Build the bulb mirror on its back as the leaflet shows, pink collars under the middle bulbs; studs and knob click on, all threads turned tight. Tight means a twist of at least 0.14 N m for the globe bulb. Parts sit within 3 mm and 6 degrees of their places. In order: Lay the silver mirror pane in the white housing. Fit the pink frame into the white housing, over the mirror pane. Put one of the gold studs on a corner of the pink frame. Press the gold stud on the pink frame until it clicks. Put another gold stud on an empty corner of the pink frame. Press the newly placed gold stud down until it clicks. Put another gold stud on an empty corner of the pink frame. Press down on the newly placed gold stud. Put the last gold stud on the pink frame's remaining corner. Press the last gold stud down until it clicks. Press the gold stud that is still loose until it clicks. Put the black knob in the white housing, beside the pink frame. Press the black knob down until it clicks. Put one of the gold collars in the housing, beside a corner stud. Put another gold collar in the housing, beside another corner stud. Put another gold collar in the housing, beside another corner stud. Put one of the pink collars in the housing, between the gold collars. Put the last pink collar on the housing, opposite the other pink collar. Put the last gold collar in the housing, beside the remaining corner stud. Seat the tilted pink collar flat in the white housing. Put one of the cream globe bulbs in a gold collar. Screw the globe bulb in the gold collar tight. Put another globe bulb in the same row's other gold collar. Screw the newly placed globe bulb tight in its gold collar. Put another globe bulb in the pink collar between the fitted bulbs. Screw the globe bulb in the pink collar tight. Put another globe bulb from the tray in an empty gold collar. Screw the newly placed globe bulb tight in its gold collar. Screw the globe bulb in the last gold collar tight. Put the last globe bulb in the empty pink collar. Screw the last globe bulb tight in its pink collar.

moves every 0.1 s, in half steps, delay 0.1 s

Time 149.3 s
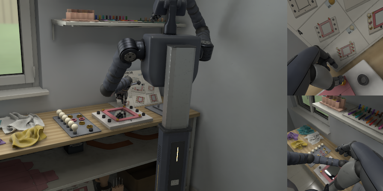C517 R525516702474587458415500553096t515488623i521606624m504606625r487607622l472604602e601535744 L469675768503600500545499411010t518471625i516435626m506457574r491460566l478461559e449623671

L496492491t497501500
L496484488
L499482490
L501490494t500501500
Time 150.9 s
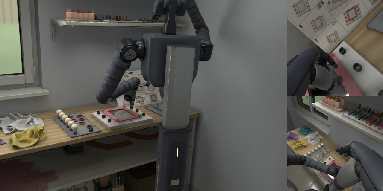C517 R525516703474587458415500553096t515488623i521606624m504606625r487607622l472604602e601535744 L487669740501600500534500406011t515472624i516435626m506457574r491460566l478461559e446629652

L556508420499512502500e504510460
L540516442e505508468
L522526469498504499500
L508520486
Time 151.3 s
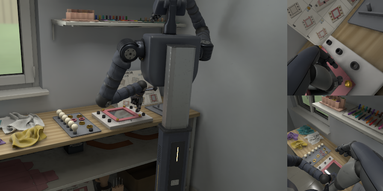C517 R525516703474587458415500553096t515488623i521606624m504606625r487607622l472604602e601535744 L499671724500600500526501403011t515472624i516435626m506457574r491460566l478461559e447631643

hold
hold
hold
L501506503
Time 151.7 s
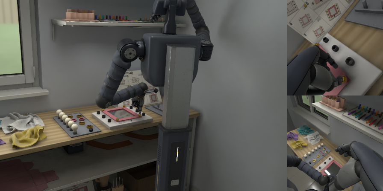C517 R525516703474587458415500553096t515488623i521606624m504606625r487607622l472604602e601535744 L500673722500600500525500403011t515472624i516435626m506457574r491460566l478461559e447631642

L500512504
L499516502
L498518499
L498526496
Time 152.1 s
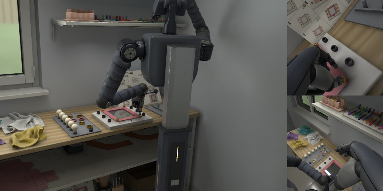C517 R525516703474587458415500553096t515488623i521606624m504606625r487607622l472604602e601535744 L500675723500600500525500403011t515472624i516435626m506457574r491460566l478461559e448631642

L495534497
L493542496
R498502508 L493548496
L490548496
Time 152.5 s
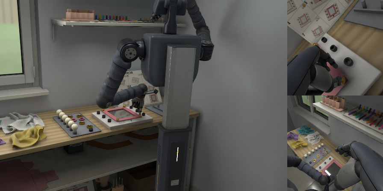C517 R525516702473587458415500553096t515488623i521606624m504606625r487607622l472604602e601535744 L500675722502600500525500403010t513471623i516435626m506457574r491460566l478461559e448631642

L490548496t503501502
hold
Lt504502503
L492544498
L492528498
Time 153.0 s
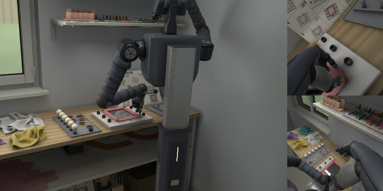C517 R525516702473587458415500553096t515488623i521606624m504606625r487607622l472604602e601535744 L500675722502600500525499403010t513471623i516435626m506457574r491460566l478461559e448631642

L490508496501502506500t504507502i499495500
L476490485502518504500t504510502
L459478468503536502500t501511501
L435478446503556499500t499504499e375422459
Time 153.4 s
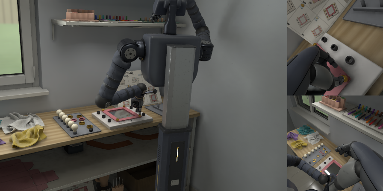C517 R525517704474587458415500553096t515488623i521606624m504606625r487607622l472604602e601535744 L498675721500600499519499402017t518476626i515431626m506457574r491460566l478461559e444630640

L418490431501572498500t497499499e354388450
L411498427500580500500t497497499e363364451
L414500431500578500500t498498499e388358464
L424500440499568497500
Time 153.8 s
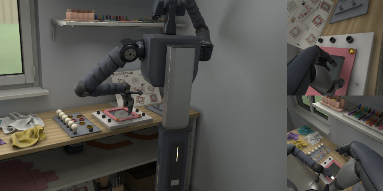C517 R524516702474587458415500553096t515488623i521606624m504606625r487607622l472604602e601535744 L481672708499600500469499405020t516478625i515430626m506457574r491460566l478461559e416608631

L434498448499560497500
L438498452500554500500
L443500458500546500500
L450502462498540499500
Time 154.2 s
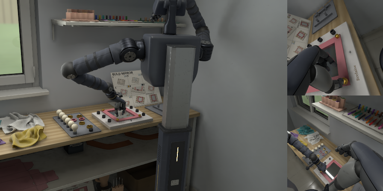C517 R525516703474587458415500553096t515488623i521606624m504606625r487607622l472604602e601535744 L468671697499600500433500426019t515477624i515430626m506457574r491460566l478461559e402584627

L454502467498540499500
L454500465500542500500
L447500456500550500500
L440500449498556499500
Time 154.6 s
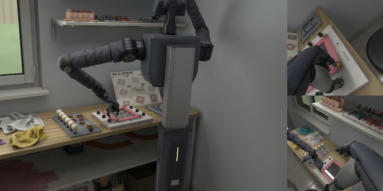C517 R525516703474587458415500553096t515488623i521606624m504606625r487607622l472604602e601535744 L455672687499600500411499454019t515477624i515430626m506457574r491460566l478461559e400575625

L433500445499562497500
L423500438501572498500
L416504434500576500500e498488499
L415510432499576502500e499494506
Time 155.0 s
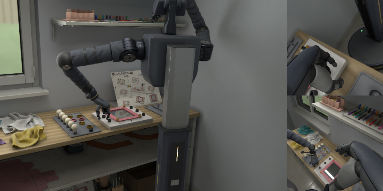C517 R525516703474587458415500553096t515488623i521606624m504606625r487607622l472604602e601535744 L440672675500600501400500500019t515477624i515430626m506457574r491460566l478461559e400572622

L429522444499564502500
L459536468499538502500
L485536486499518502500
L496518495
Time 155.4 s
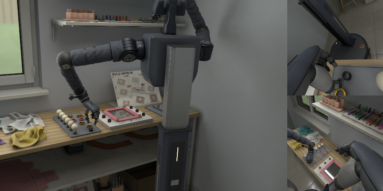C517 R525516703474587458415500553096t515488623i521606624m504606625r487607622l472604602e601535744 L426676664500600501409500542019t515477624i515430626m506457574r491460566l478461559e400572623

hold
L500500500
hold
L499506502
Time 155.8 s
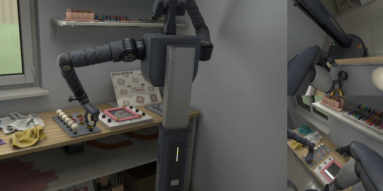C517 R525516703474587458415500553096t515488623i521606624m504606625r487607622l472604602e601535744 L425678663500600500411500545019t515477624i515430626m506457574r491460566l478461559e400574624

L494516506
L494524506
L498528503
L500526500t500495500i500507500
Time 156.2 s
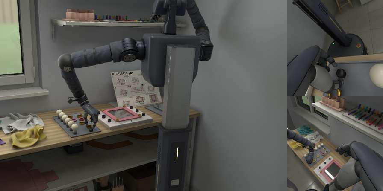C517 R525516703474587458415500553096t515488623i521606624m504606625r487607622l472604602e601535744 L424681664500600500411500545019t515477624i515430626m506457574r491460566l478461559e400576626

L500520500
L500512500i500507499
Lt500496500i501507499
Lt500496499
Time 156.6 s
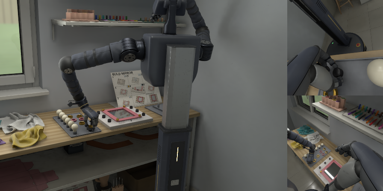C517 R525516703474587458415500553096t515488623i521606624m504606625r487607622l472604602e601535744 L424686664500600500411500545013t515474624i515435626m506457574r491460566l478461559e401579628

Lt501491497i502510497m500500498r500500498l501500498
L500490500t501485496i502515495m500500497r500500497
L502470501500498500500i502514495m500500497l501500497
L515448509500490500500m500500497r500500497
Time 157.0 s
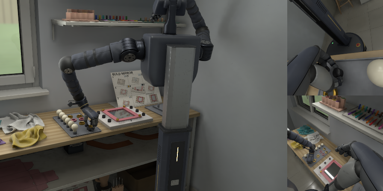C517 R525516703474587458415500553096t515488623i521606624m504606625r487607622l472604602e601535744 L424685664500600500411500545011t515473624i516438625m506457572r491460564l479461558e401578627

L539434521500478500500m500500497r500500497l500500498
L562440533500466500500t502485496i502513496m500500497l500500498
L580466545500454500500m500500497r499500497l500499498
L592486552501446498500
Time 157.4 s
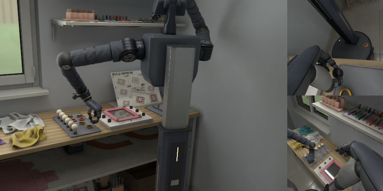C517 R525516703474587458415500553096t515488623i521606624m504606625r487607622l472604602e601535744 L432673668499600500405499530010t515473624i516438625m506456569r491460561l479460555e400572623

L596496554501444498500m500500497r500499497l500499498e501512517
L594502553500444500500e501516522
L592502552500446500500m500500497r500499498l500499498e502522527
L590500548501448498500
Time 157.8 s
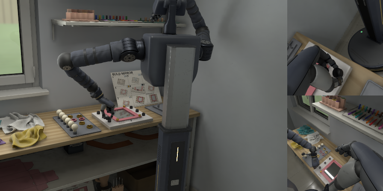C517 R525516703474587458415500553096t515488623i521606624m504606625r487607622l472604602e601535744 L452671680499600500401499489010t515473624i515438625m506456565r490459558l479459553e400574626

L582500546501452498500
L578500541501456498500m500499499r500499499e515550518
L581500540500456500500e526574504
L582500543500452500500e542596497
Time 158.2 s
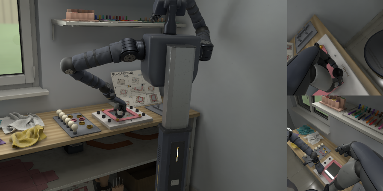C517 R525516703474587458415500553096t515488623i521606624m504606625r487607622l472604602e601535744 L471671690500600500411500455011t515473624i515438625m506456563r490459557l478458551e402583632

L568506542502456501500t503485496r499498499e544590497
L545516530502468501500
L524518515502484501500
L509512505500494500500
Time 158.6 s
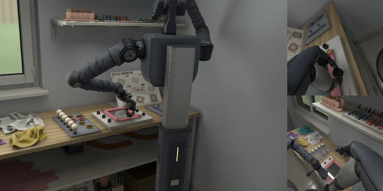C517 R525516703474587458415500553096t515488623i521606624m504606625r487607622l472604602e601535744 L485672698500600500427500432011t515473624i515438625m506455563r490457556l478458551e410601632

hold
hold
hold
L501506498
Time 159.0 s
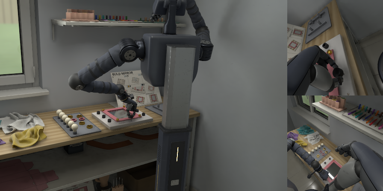C517 R525516703474587458415500553096t515488623i521606624m504606625r487607622l472604602e601535744 L487674699500600500430500428011t516473624i515438625m506455563r490457556l478458551e412603632

L501512498
L501514498
L500512500
L501512503
